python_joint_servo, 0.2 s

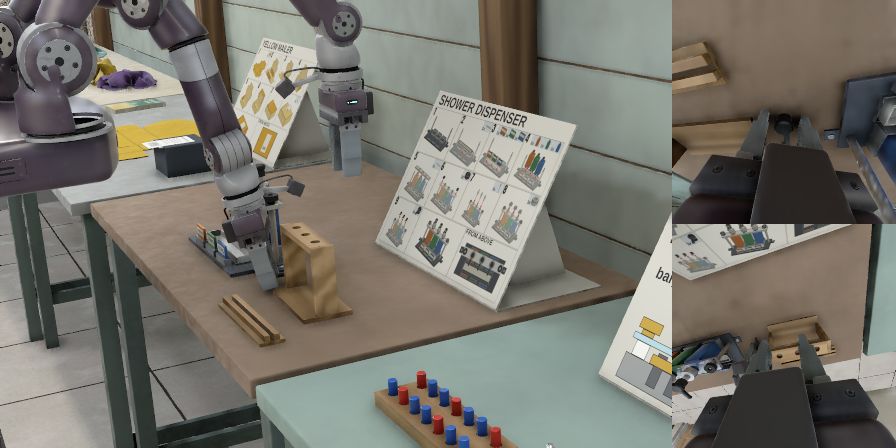R joints 5 27 29 85 0 38 -1, 478 -226 211, -1 0 -100, -7 -100 0, 40. L joints -47 49 47 67 -39 8 -116, 368 -115 16, 19 -8 -98, 37 93 0, 42. Torso joints 806. Base. Camera -170 -1814 615, 35 89 -28, 92 -38 -7
right.servo_j([0.085, 0.479, 0.512, 1.489, -0.005, 0.667, -0.011])
right.gripper.move(0.040)
left.servo_j([-0.826, 0.852, 0.821, 1.163, -0.680, 0.146, -2.033])
left.gripper.move(0.042)
torso.move(0.806)
base.move(0.000, 0.000, 0.000)

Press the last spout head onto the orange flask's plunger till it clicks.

left.servo_j([-0.826, 0.854, 0.815, 1.167, -0.676, 0.146, -2.038])
left.gripper.move(0.002)
